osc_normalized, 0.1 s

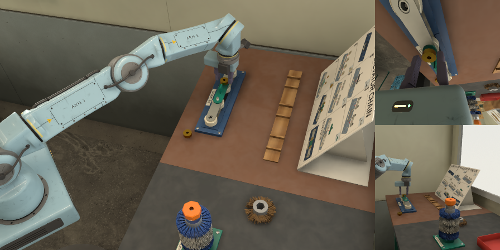R 788 58 73, -1 0 -100, 54 -84 0, 34. Base. Camera 245 -832 1056, 26 61 -75, 87 -49 -10

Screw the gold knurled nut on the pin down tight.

[-0.003, -0.002, -0.002, 0.000, 0.000, 0.000, 0.04, 0.000, 0.000, 0.000]
